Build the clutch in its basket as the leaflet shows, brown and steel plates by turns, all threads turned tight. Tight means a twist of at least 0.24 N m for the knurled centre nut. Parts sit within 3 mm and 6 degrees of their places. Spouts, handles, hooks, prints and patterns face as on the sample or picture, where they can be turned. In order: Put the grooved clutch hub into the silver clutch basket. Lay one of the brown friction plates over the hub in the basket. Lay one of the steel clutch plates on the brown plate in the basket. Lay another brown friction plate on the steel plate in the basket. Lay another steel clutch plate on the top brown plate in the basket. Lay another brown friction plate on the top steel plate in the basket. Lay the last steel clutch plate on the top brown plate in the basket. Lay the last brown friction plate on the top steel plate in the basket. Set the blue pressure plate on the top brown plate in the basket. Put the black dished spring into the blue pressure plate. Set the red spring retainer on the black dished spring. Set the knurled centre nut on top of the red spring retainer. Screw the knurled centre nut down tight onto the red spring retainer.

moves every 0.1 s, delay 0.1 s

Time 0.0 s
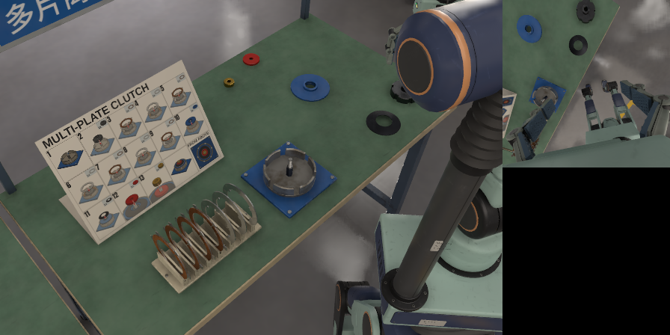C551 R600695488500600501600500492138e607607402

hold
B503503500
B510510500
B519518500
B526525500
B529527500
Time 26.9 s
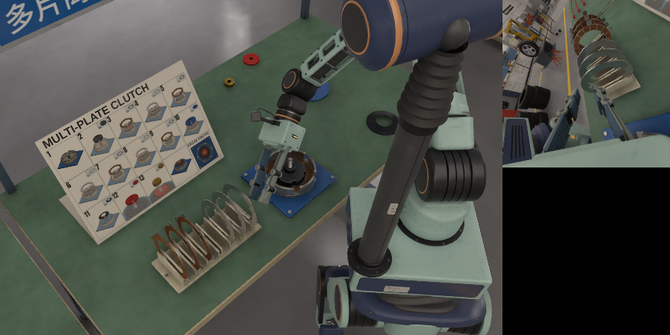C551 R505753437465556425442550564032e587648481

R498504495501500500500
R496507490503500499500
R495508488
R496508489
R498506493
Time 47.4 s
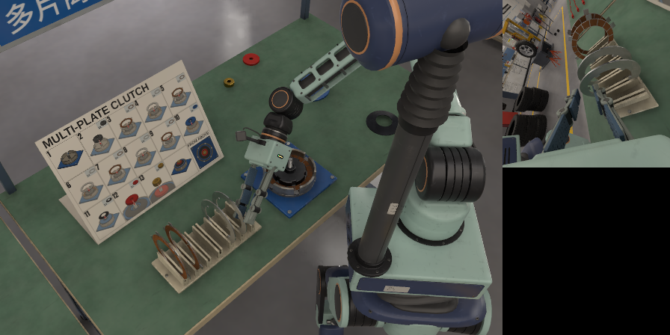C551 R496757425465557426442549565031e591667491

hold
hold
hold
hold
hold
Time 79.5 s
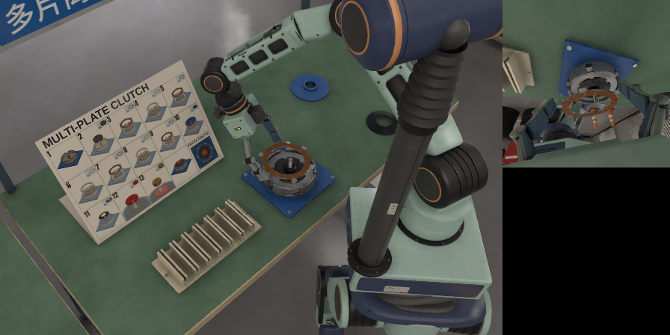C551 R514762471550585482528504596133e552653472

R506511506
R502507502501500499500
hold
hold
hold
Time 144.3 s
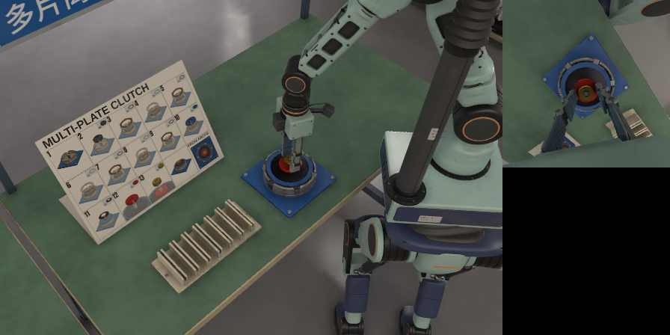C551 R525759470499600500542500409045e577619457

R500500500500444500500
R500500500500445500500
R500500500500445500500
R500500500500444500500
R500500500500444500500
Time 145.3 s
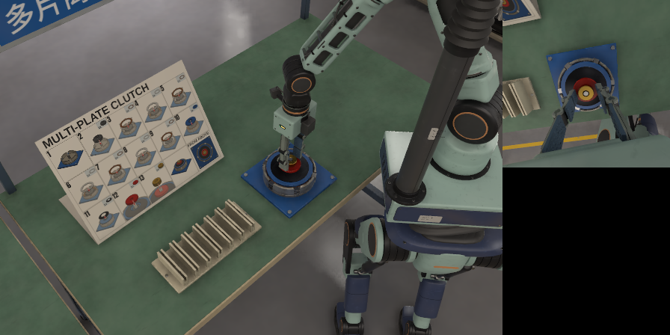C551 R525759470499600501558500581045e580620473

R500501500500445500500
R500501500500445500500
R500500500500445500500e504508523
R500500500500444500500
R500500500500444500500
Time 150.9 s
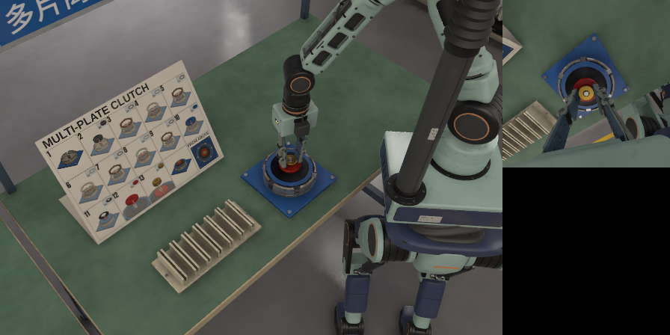C551 R525759470499600500596501529033e580620470

R500502500501551499500
R500502500500552499500
R500502500500551499500
R500502500500542500500
R500501500500532500500
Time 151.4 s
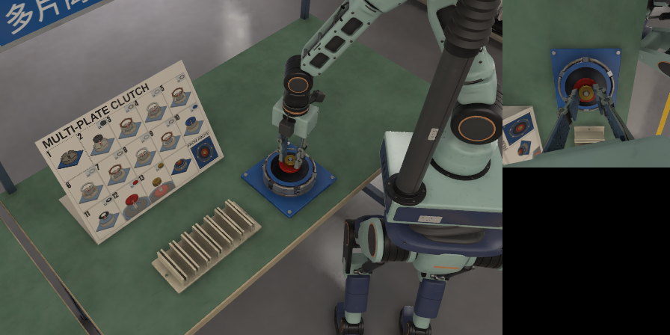C551 R525759470499600500580501440033e578619462

R500501500500518500500
hold
hold
R500501500500515500500e498500500
R500501500500527500500
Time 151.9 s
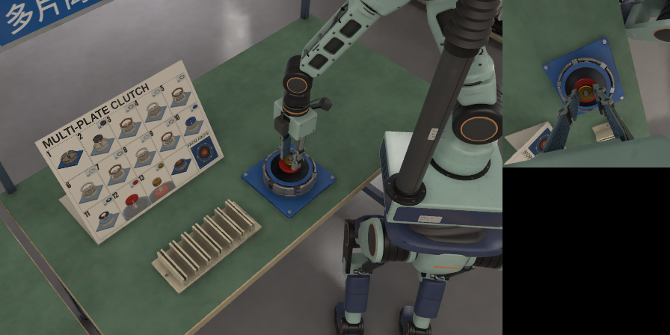C551 R525759470499600500558501419032e577619460

R500501500500522499500
hold
R501501500500502500500
hold
hold
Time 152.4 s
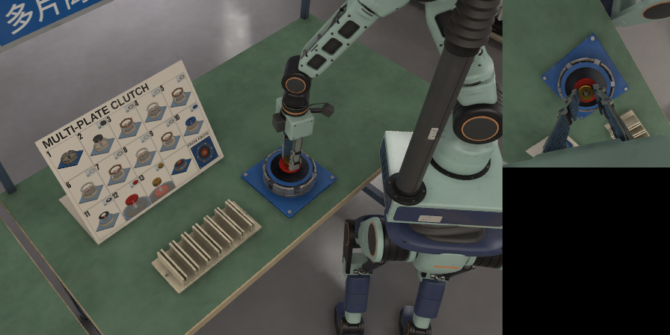C551 R525759470499600500536500407032e577619459

R500501500500500500523
hold
hold
hold
hold
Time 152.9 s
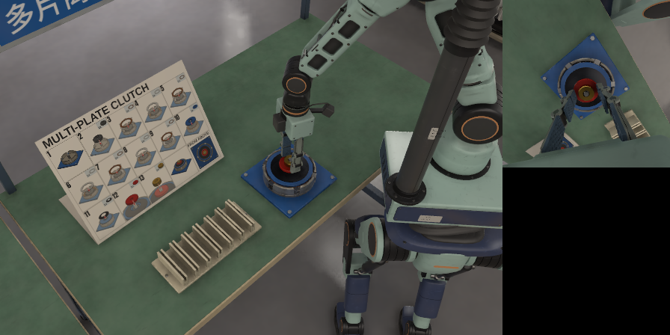C551 R525759470499600500535500407055e577619459

hold
hold
Re502500507
Re504501515
Re504501519
Re504502519
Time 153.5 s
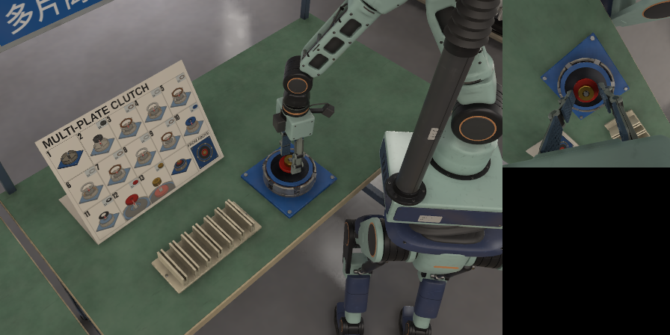C551 R525759470499600500535501407056e577619462

R500500500e504502519
Re504503519
Re504503520
Re504504520
R500494500e507501514
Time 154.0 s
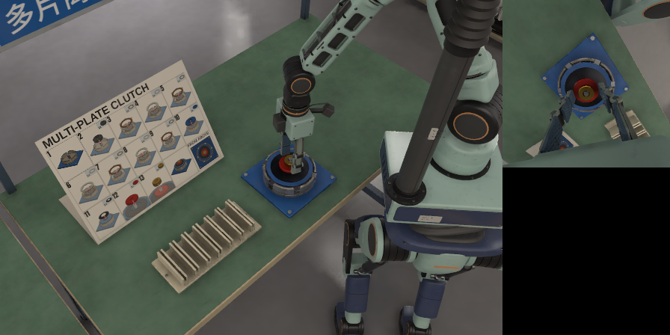C551 R525759470499600500535501406056e579620472

R500486500e511496504
R502475498e518489494
R505466494e525485487
R508464492e527484484
R508466492
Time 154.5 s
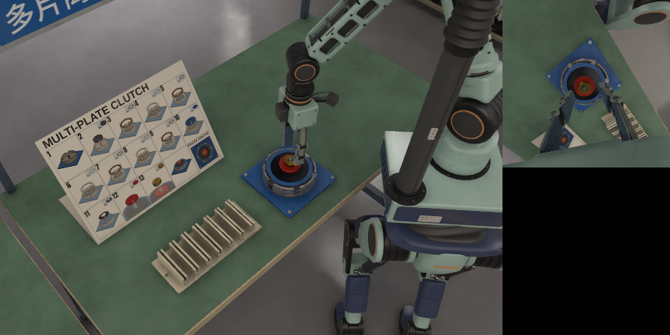C551 R526747469499600500535501406056e588616472

R506473493
R505482494500500499500
R503489497
R501494499
R501497499e503500502
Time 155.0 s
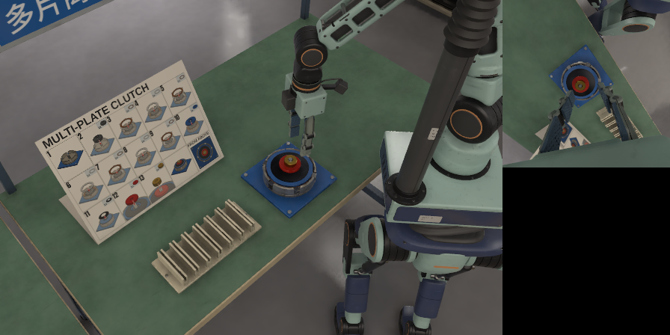C551 R529736466499600501535501406056e598611465

R500499499
hold
hold
hold
hold
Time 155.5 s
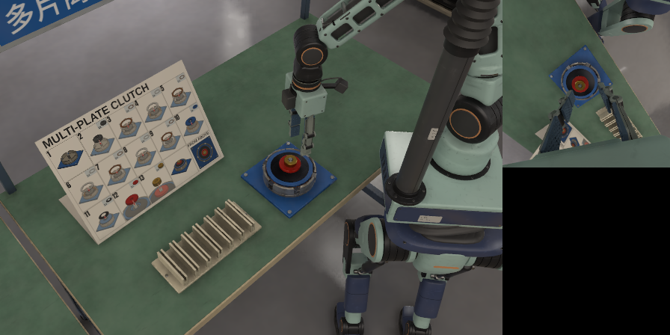C551 R529735466499600500535501406056e598611466

hold
hold
hold
hold
hold
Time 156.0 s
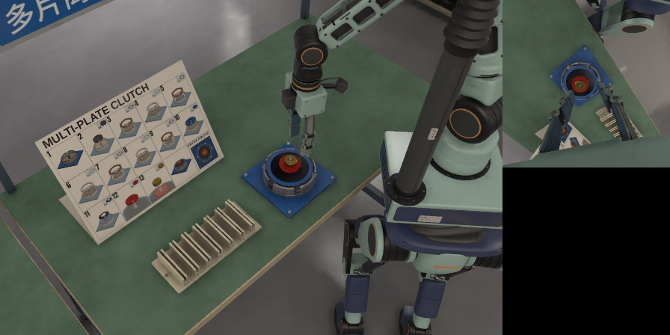C551 R529735466499600500535501406056e598611466

done
